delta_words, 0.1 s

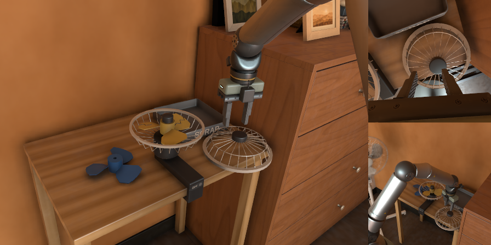R 168 414 758, 0 100 0, 95 0 32, 48. Camera 521, 3 49 87, 100 -6 0

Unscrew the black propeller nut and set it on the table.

R left 34 up 21 near 9 cw 27
